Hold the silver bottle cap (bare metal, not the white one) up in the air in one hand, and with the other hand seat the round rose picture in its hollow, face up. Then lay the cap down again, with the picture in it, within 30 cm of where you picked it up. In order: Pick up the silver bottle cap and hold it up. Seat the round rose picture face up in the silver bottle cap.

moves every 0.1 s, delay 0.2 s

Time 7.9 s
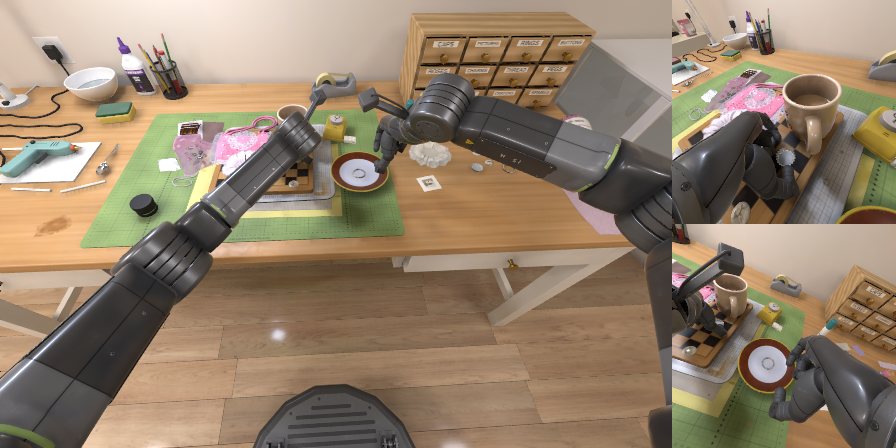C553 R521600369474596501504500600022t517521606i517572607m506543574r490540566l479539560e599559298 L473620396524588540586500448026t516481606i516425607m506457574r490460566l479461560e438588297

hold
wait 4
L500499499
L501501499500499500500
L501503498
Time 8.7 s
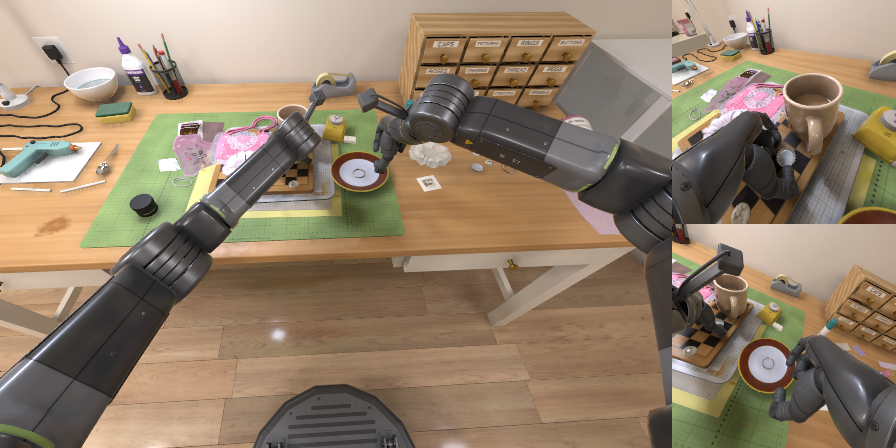C553 R521600369474596501504500600022t517521606i517572607m506543574r490540566l479539560e599559298 L472621396524588540586500448026t516481606i516425607m506457574r490460566l479461560e438588297

L500503498
L499503498
L499503499
L499503499
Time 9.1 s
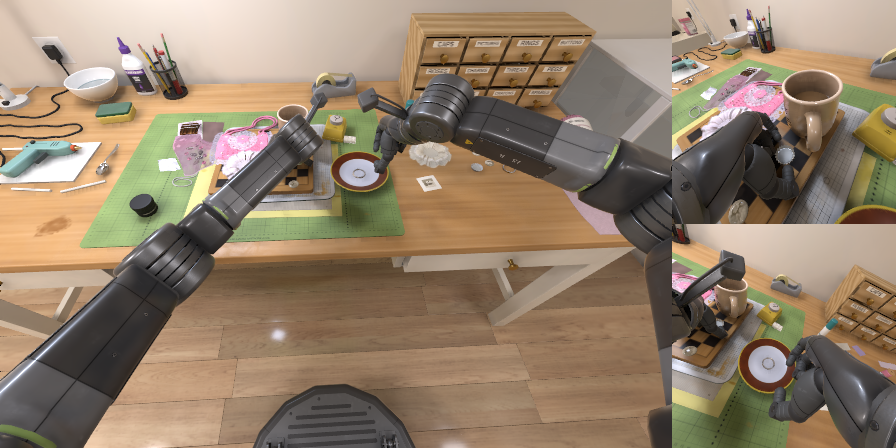C553 R521600369474596501504500600022t517521606i517572607m506543574r490540566l479539560e599559298 L473622395524588540586500449026t516481606i516425607m506457574r490460566l479461560e439588297

L500502499
L500502499
L499502499
L499499499
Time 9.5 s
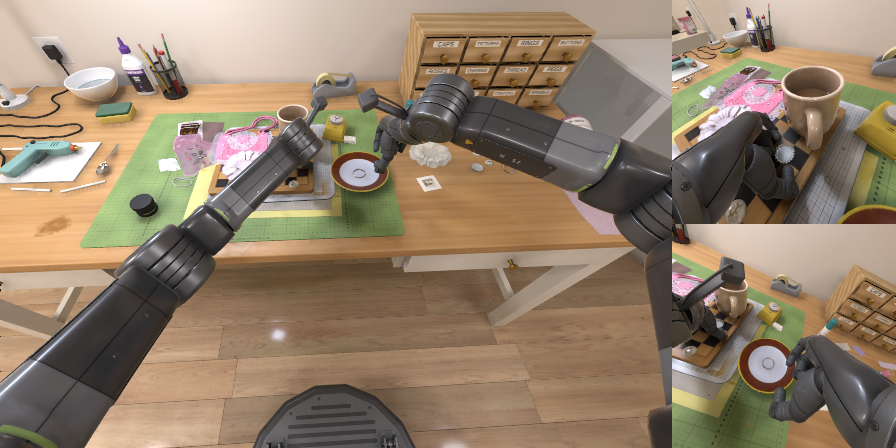C553 R521600369474596501504500600022t517521606i517572607m506543574r490540566l479539560e599559298 L473624395524588540586500449026t516481606i516425607m506457574r490460566l479461560e440589297

hold
hold
hold
hold
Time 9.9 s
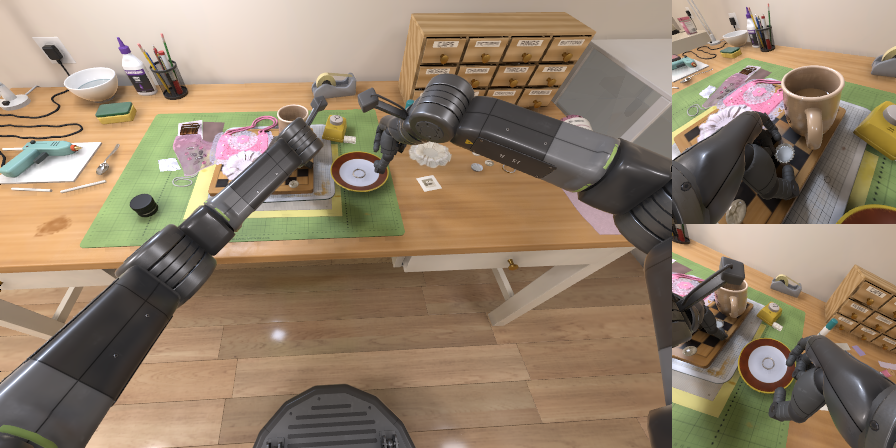C553 R521601369474596501504500600022t517521606i517572607m506543574r490540566l479539560e599559299 L473624396524588540586500449026t516481606i516425607m506457574r490460566l479461560e440589297

Li500500501
Lt500498500i500502501
Lt500495500i500505500
hold
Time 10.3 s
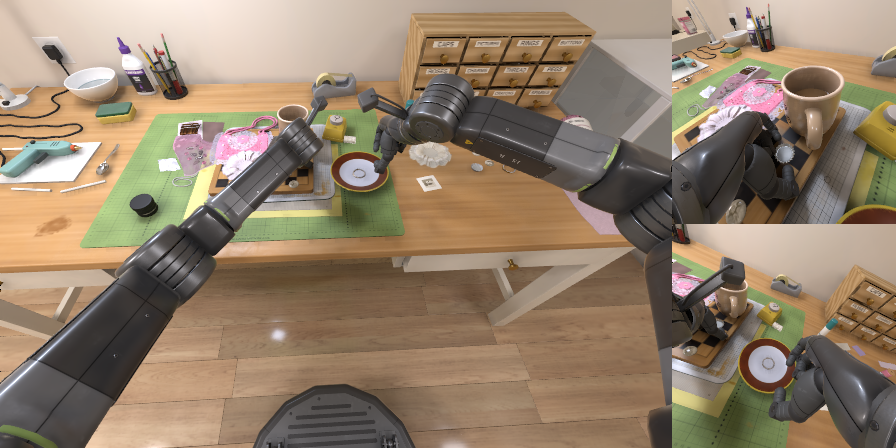C553 R521600369474596501504500600022t517521606i517572607m506543574r490540566l479539560e599559298 L473624395524588540586500449025t516481606i516425608m506457574r490460566l479461560e440589297

Li501505500
Li500505500
Lt500499500i500505500
L499500499t501497500i501505500
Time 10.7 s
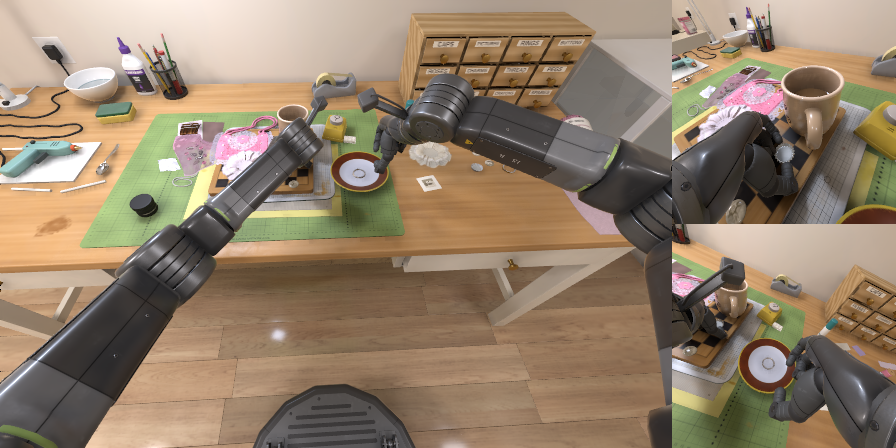C553 R521600369474596501504500600022t517521606i517572607m506543574r490540566l479539560e599559298 L473624395524588540586500449018t517477606i517432608m506457574r490460566l479461560e440589297

Lt500500499i500501500r500500499
Li500500499m500500498r500500498l500500498
Lm500500497r500500497
Lt500498500i500501499
Li500502500m500500498l501500499
hold
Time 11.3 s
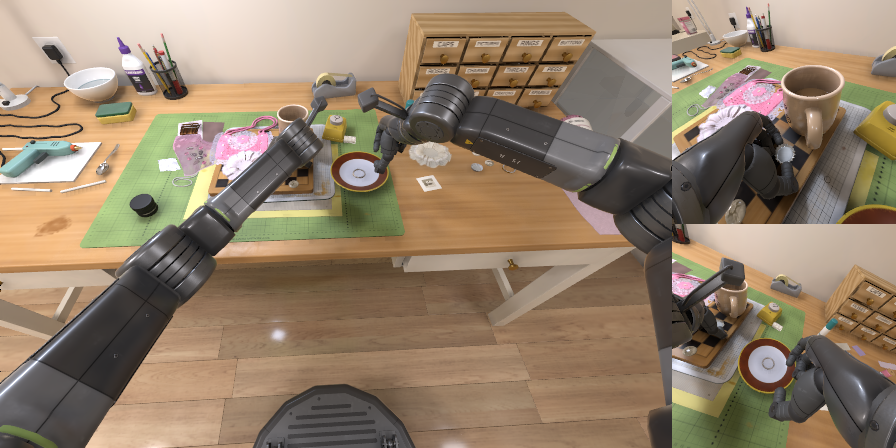C553 R521600369474596501504500600022t517521606i517572607m506543574r490540566l479539560e599559298 L473624395524588540586500449017t517477606i517433607m506457572r490460564l478461558e440589297

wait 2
L499495499
L499490498500501500500
L497483497500503500500
L494478494500506501500i500502500r500499499l500500499
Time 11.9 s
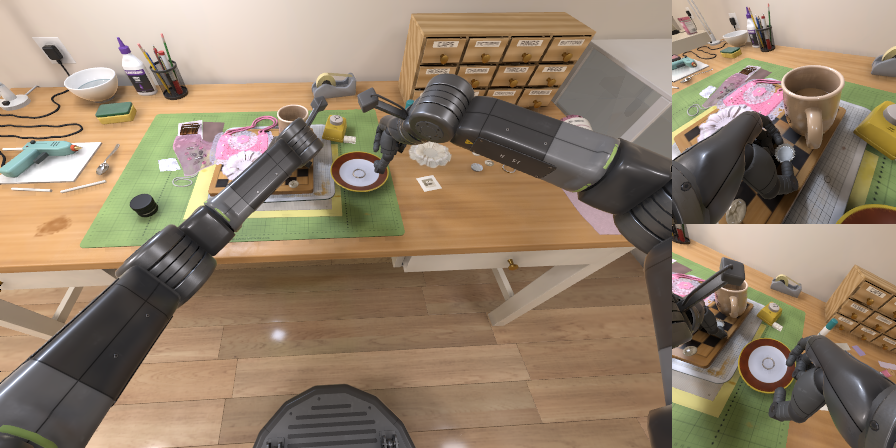C553 R521601369474596501504500600022t517521606i517572607m506543574r490540566l479539560e599559299 L473623395524588540586500449016t517476606i517433608m506457571r490460563l479461557e439589297

L490473490500510501500
L486472488499514501500
L482478487499516500500
L480486487499518500500
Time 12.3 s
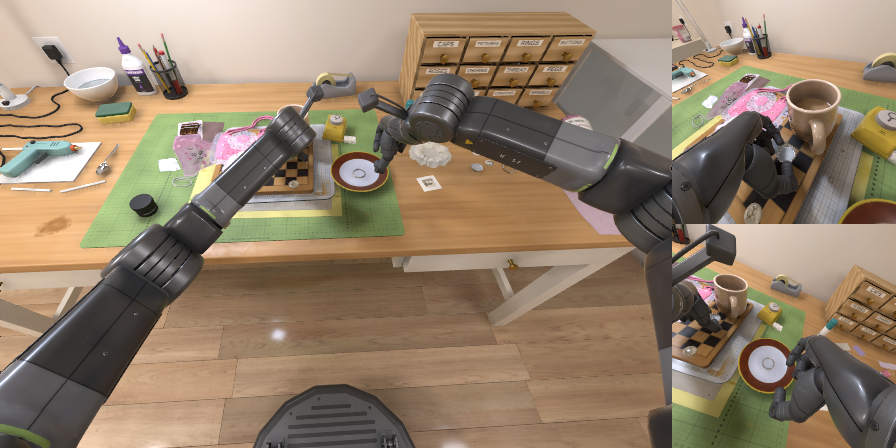C553 R521600369474596501504500600022t517521606i517572607m506543574r490540566l479539560e599559298 L470614392527589537580501440015t517475606i517434608m506457571r490459562l479461556e430588296

L478491487499519501500e462500488
R498499499 L478492487500520501500e463498487
R493500499500501499500 L477494486500520501500e464498486
R485501498500502497500 L477494486499520501500
